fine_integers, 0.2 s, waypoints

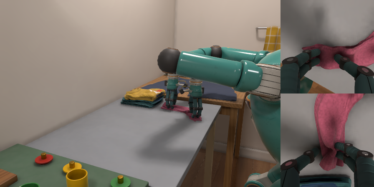R 555 -26 21, 1 0 -100, -9 100 0, 35, tips 0 -27 145, 12 25 146, -12 25 147. L 406 44 19, 1 1 -100, 66 -75 0, 30, tips 0 24 144, 12 -23 146, -12 -24 146. Base. Camera 16 1133 425, 52 -81 -26, -84 -54 -1
55456,-2567,2102,-1448,31313,43,3451,0,-2659,14528,1152,2496,14611,-1152,2509,14664,40566,4365,1946,-29326,-11026,-214,3041,0,2390,14433,1151,-2326,14587,-1151,-2396,14569,0,0,0

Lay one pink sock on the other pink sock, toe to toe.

55456,-2566,2023,-1451,31313,39,3437,0,-2634,14524,1152,2535,14611,-1151,2518,14655,40450,4561,1895,-29319,-11040,-213,1168,0,1333,14149,1152,-1573,14419,-1152,-1586,14398,1,2,0
